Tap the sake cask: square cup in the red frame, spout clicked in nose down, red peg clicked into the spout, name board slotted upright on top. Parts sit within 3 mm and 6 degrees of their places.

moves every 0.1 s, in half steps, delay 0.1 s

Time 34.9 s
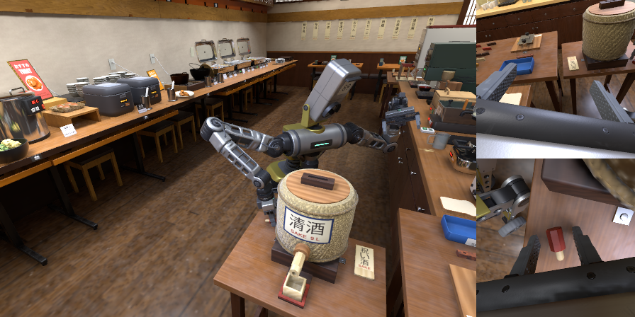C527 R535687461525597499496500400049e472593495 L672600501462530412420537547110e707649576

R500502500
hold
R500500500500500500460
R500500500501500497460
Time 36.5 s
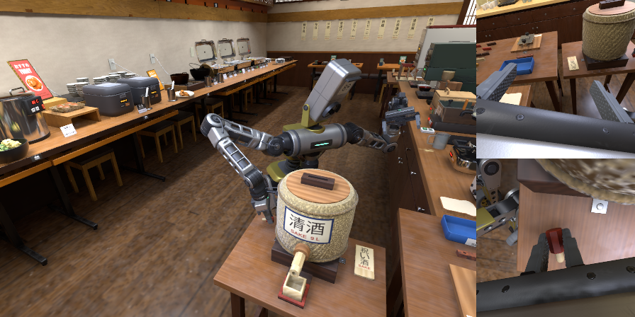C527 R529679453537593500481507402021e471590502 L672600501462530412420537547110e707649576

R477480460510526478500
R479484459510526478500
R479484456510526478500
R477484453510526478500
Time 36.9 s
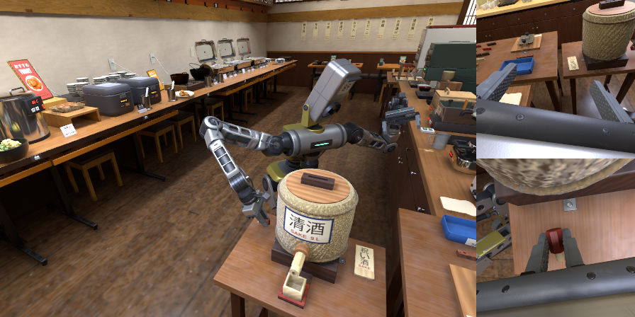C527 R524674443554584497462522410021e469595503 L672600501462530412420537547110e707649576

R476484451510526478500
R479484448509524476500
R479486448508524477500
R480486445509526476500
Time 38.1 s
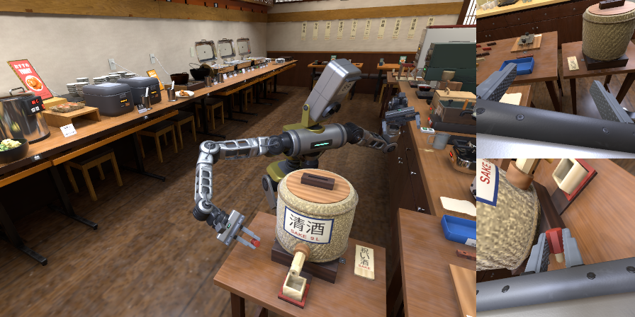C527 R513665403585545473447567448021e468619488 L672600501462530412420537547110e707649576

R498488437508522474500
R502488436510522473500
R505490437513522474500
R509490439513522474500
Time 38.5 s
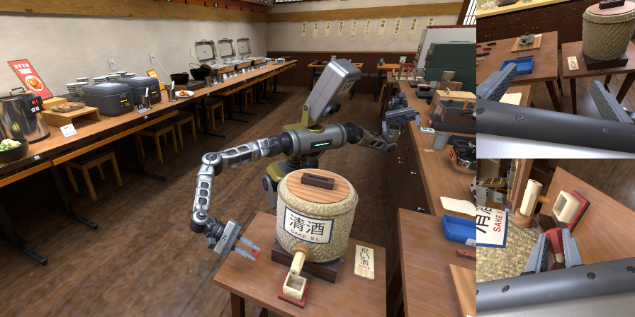C527 R513662391587532463454579461021e471629481 L672600501462530412420537547110e707649576

R513490442512522472500
R515490443512520472500
R519492445512520472500
R523492448513520474500
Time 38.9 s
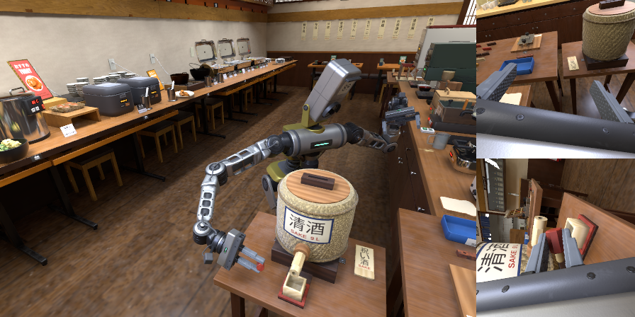C527 R517660378586518452467591475021e476637475 L672600501462530412420537547110e707649576

R525492451513518474500
R528492456514518473500
R531496457516518472500
R537494460516518472500
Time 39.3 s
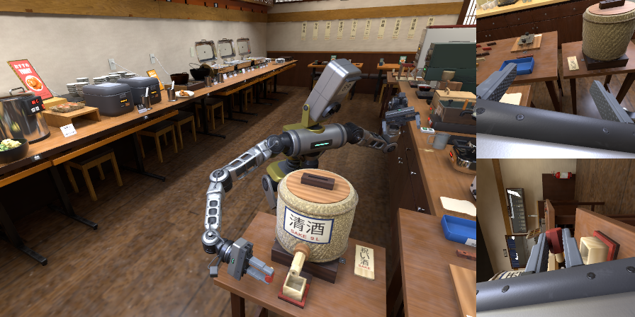C527 R523659368581506442485598489021e481642471 L672600501462530412420537547110e707649576

R542494462514516473500
R544496472512512481500
R541498483509506488500
R525500495
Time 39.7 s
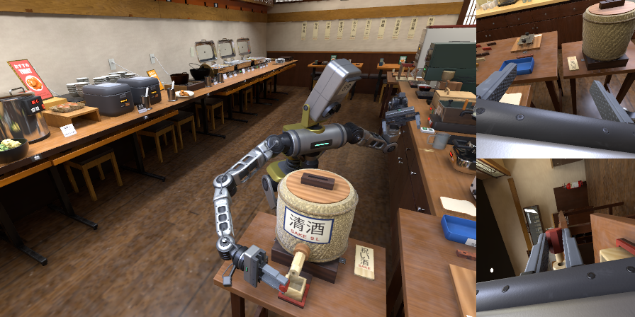C527 R532658361576500435499600500021e484645468 L672600501462530412420537547110e707649576

R512502500
R504500502500502500500
R501500502
hold
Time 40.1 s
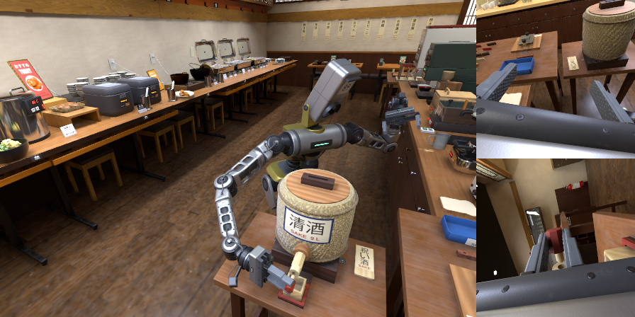C527 R534658362575500434500600500021e484645468 L672600501462530412420537547110e707649576

hold
hold
R502498503
R501498506500502500500
R502500508
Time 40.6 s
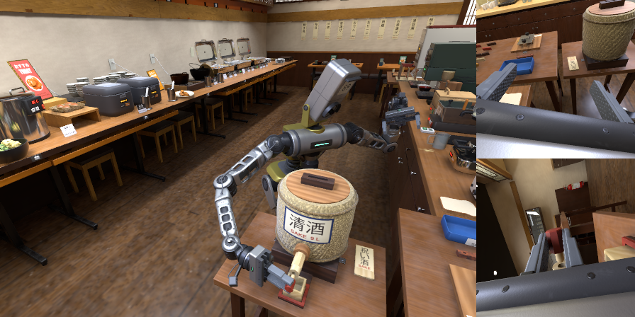C527 R534658362575500434500600500021e483645469 L672600501462530412420537547110e707649576

R506502510
R506500510
R503500510
R504500511
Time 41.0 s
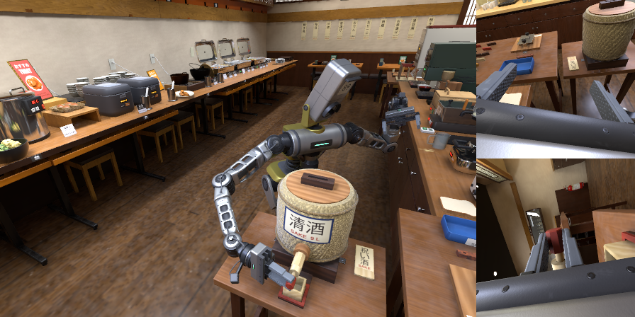C527 R535658364575500434500600500021e482645471 L672600501462530412420537547110e707649576

R506500510
R507500512
R505500513e491490508
R505500513
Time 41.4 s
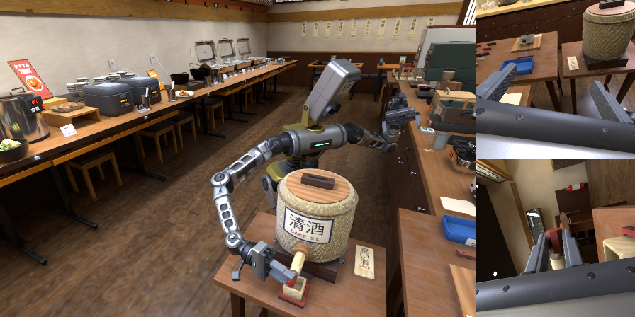C527 R536658366574500433500600500021e480644472 L672600501462530412420537547110e707649576

R508500514
R510500517
R511500519
R510500517
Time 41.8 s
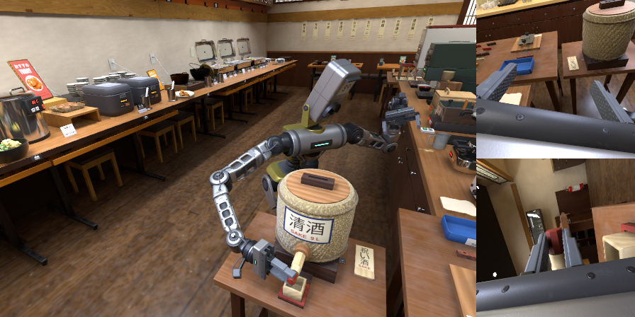C527 R536658367573500432500600500021e479643473 L672600501462530412420537547110e707649576

R513500522
R515500526
R501498502500496500500
hold
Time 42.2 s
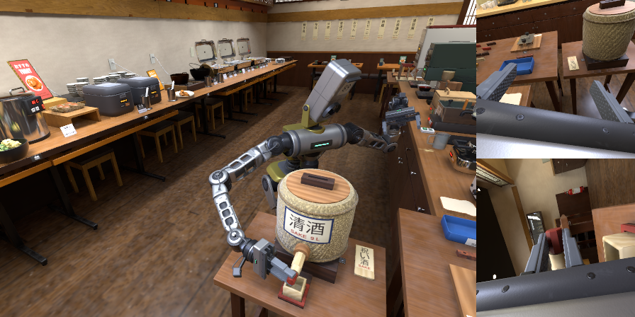C527 R536658367574500432500600500021e479643473 L672600501462530412420537547110e707649576

hold
hold
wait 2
R501500502500496500500
R500500500
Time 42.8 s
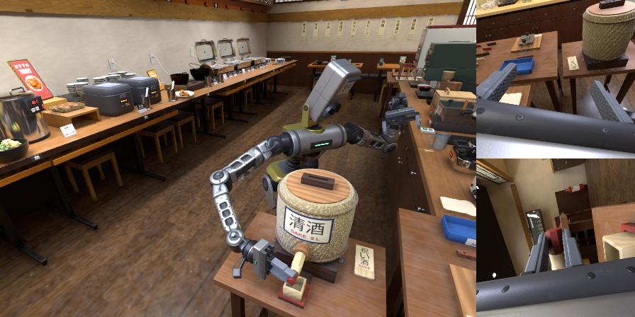C527 R537658367574500433500600500021e480643473 L672600501462530412420537547110e707649576

hold
R497500499
hold
hold
R497500499500500500521
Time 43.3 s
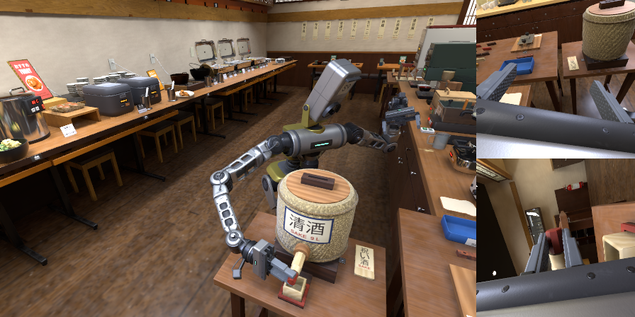C527 R537658367575500434500600500021e480643473 L672600501462530412420537547110e707649576

hold
hold
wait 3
R483500514
R465498532
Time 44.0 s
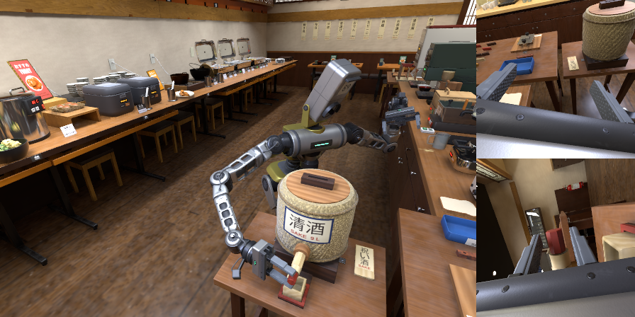C527 R536658367575500434500600500042e479642474 L672600501462530412420537547110e707649576

R447494549
R440492556
R449488548
R464488534
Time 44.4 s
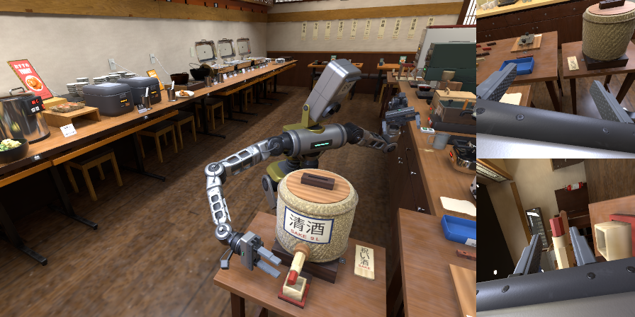C527 R524657378575501433500600500042e471632483 L672600501462530412420537547110e707649576

R481494518
hold
hold
hold
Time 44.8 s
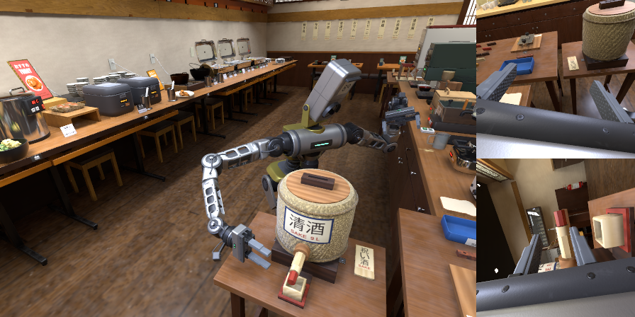C527 R521655382575500434500600500042e470629485 L672600501462530412420537547110e707649576

hold
R500494500 L500494500
R500486500e500486500 L500486500e500486500
R500476500e500476500 L500476500e498478501
R500470500e500468500 L500470500e498470501
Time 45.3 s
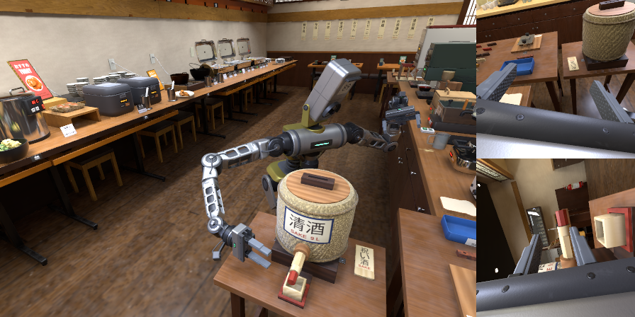C527 R521653382575500434500600500042e470626485 L672598501462530412420537547110e707646576

R500462500e500462500 L500462500e502462499
R500452500e498456501 L500452500e503452498
R500452500e498454501 L500450500e503450501
R500456500e500456500 L500454500e502454499
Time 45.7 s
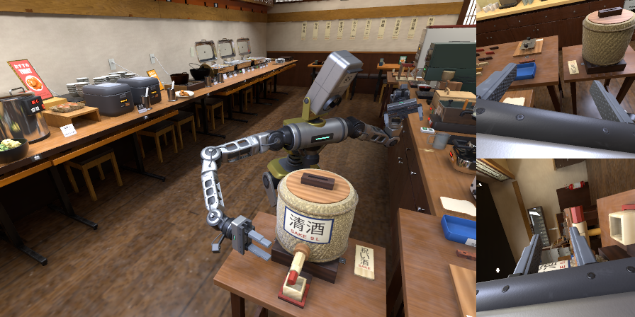C527 R521643382575500434500600500042e469616485 L672588501462530412420537547110e708636576

R500458500e500458500 L500460500e500460500
R500460500e500460500 L500460500e500462500
R500460500e500460500 L500460500e500460500
R500462500e500462500 L500462500e500462500
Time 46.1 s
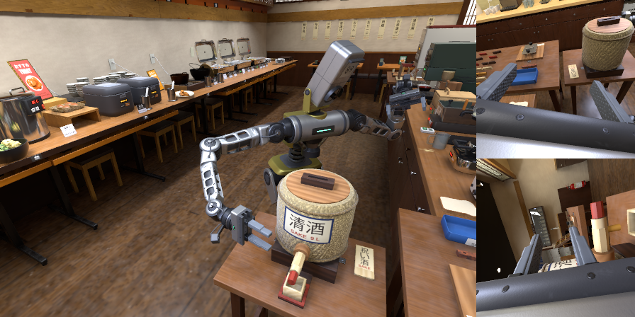C527 R521633382575500434500600500042e469607485 L672578501462530412420537547110e708627575

R500464500e500464500 L500464500e500464500
R500464500e500464500 L500464500e500464500
R500464500e500464500 L500464500e500464500
R500464500e500464500 L500464500e500464500
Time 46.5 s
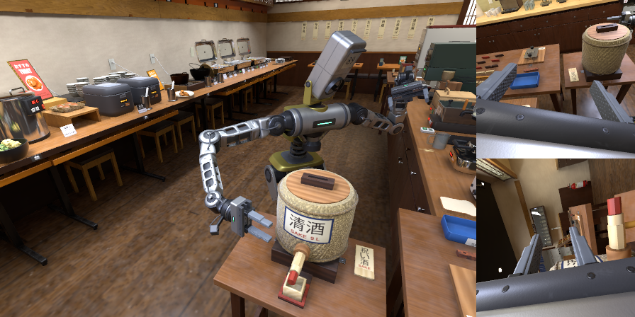C527 R521624382575500434500600500042e469599485 L672569501462530412420537547110e708618575

R500464500e500464500 L500464500e500464500
R500464500e500464500 L500464500e500464500
R500464500e500464500 L500464500e500464500
R500464500e500464500 L500466500e498466501
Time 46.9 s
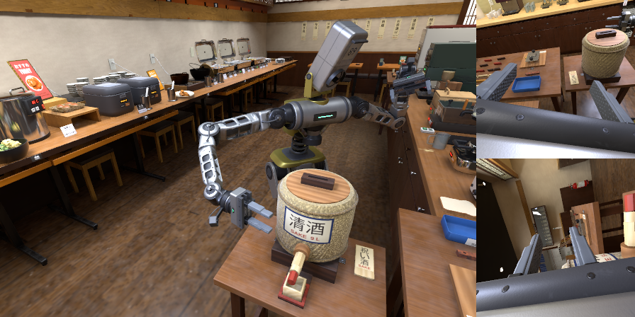C527 R521617382575500434500600500042e469591485 L672562501462530412420537547110e708610575

R500462500e500464500 L500464500e500464500
R500464500e500466500 L500464500e500464500
R500466500e500464500 L500464500e500464500
R500466500e500464500 L500464500e500466500
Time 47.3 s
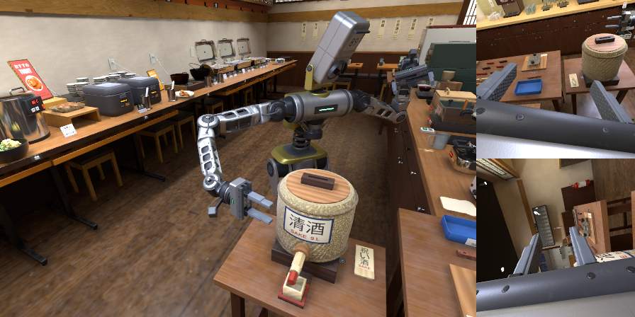C527 R521608382575500434500600500042e469583485 L672553501462530412420537547110e708602576

R500466500e500464500 L500466500e497466499
R500462500e500462500 L500462500e498462501
R500460500e500460500 L500460500e500460500
R500462500e500462500 L500462500e500462500
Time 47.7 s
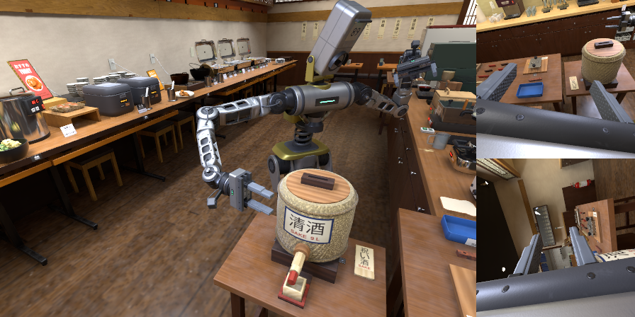C527 R521601382575500434500600500042e469574485 L672546501462530412420537547110e708594575

R500468500e502466499 L500468500e497470499
R500478500e502472499 L500478500e494478501
R500488500e502484499 L500488500e496488500
hold
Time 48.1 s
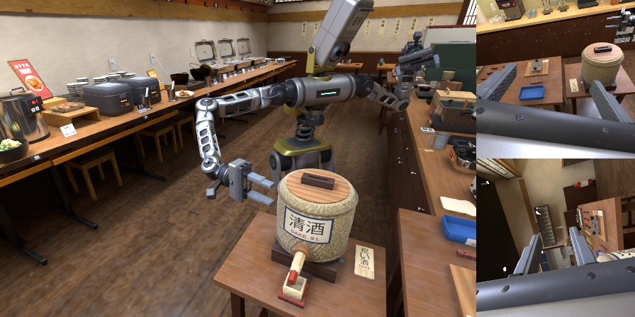C527 R521595382575500434500600500042e470568485 L672540501462530412420537547110e707589576

hold
hold
hold
B500500499
B500500494
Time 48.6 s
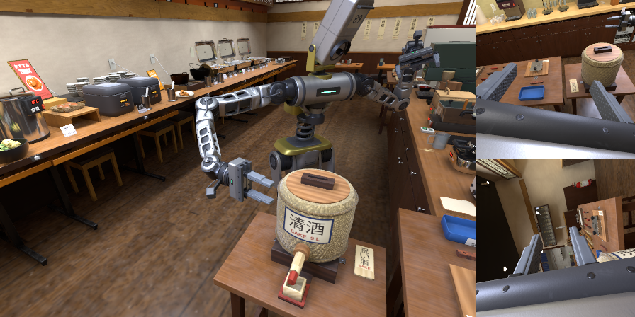C527 R521595382575500434500600500042e470568485 L672539501462530413420537547110e707589575

B500500485
B500500476
R497500499 B500500468
L499500498 B500500460
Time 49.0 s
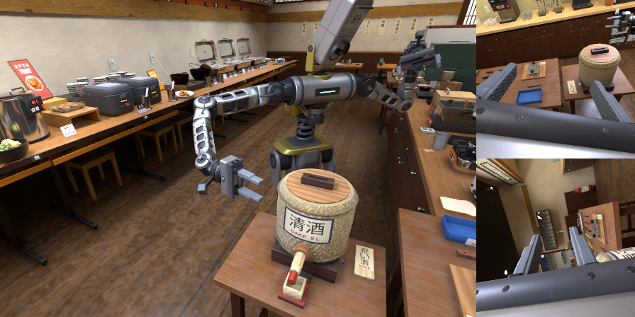C527 R509595386570500429500600500042e466568493 L669539495456530415423537553110e709589567

R498500501 B500500452
B500500446
B500500440
B500500434
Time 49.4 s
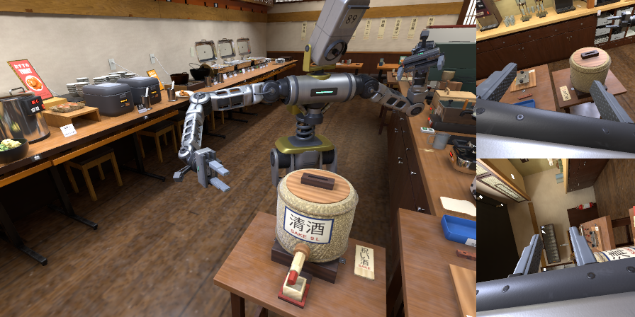C527 R484595401557500418500600500042e459568513 L660540482443530424433537565110e711589546

R498498501 B500500430
B500500426
L500498500 B500500423
R500500500500502500500 B500500421
